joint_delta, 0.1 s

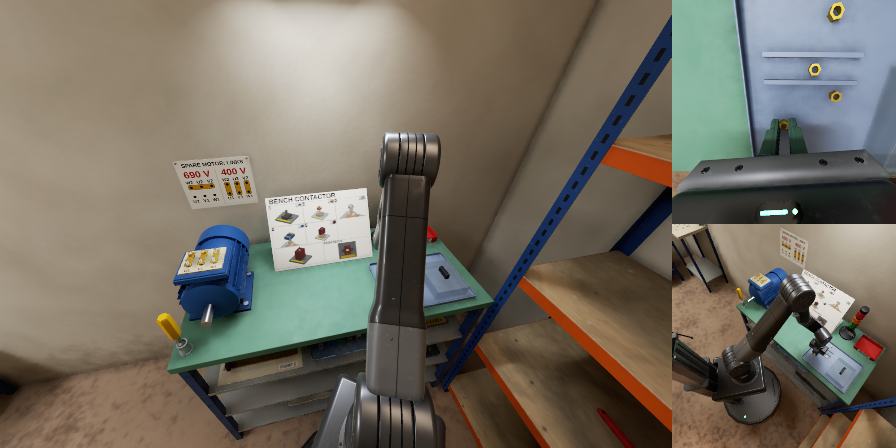R joints -14 50 95 0 35 -26, 528 50 26, 0 0 -100, 64 -77 0, 12. Torso joints 482. Base. Camera -86 34 739, 75 31 -59, 38 -93 0

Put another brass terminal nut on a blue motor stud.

R490451502500548475488 B500500500
